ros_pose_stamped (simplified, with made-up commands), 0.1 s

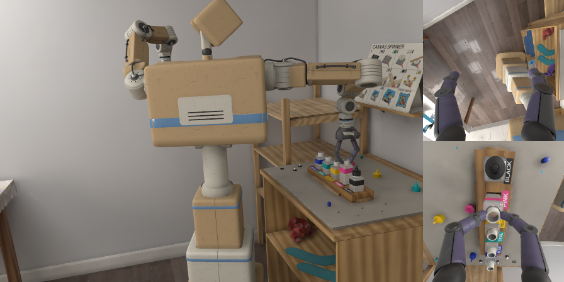R 197 -534 152, -1 -1 -100, -35 94 0, 22, tips 0 -20 146, 0 18 146. L 455 280 450, 0 0 -100, 0 -100 0, 126, tips 0 75 146, 0 -74 147. Base. Camera -1441 -237 679, 96 16 -24, 15 -99 -8
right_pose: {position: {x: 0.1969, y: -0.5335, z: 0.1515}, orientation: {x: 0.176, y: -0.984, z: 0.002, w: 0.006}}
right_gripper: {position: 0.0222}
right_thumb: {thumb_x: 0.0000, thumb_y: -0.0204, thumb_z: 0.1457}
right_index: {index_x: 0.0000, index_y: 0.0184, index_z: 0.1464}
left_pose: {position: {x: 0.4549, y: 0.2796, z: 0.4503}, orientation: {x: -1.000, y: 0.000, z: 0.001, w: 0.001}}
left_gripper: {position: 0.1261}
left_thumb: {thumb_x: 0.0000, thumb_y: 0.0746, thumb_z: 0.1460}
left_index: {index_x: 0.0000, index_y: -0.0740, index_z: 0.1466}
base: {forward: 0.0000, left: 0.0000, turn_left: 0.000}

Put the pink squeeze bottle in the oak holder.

right_pose: {position: {x: 0.1964, y: -0.5332, z: 0.1389}, orientation: {x: 0.176, y: -0.984, z: 0.002, w: 0.006}}
right_gripper: {position: 0.0071}
right_thumb: {thumb_x: 0.0000, thumb_y: -0.0153, thumb_z: 0.1444}
right_index: {index_x: 0.0000, index_y: 0.0116, index_z: 0.1444}
left_pose: {position: {x: 0.4545, y: 0.2797, z: 0.4504}, orientation: {x: -1.000, y: 0.000, z: 0.001, w: 0.000}}
base: {forward: -0.0001, left: -0.0001, turn_left: 0.000}
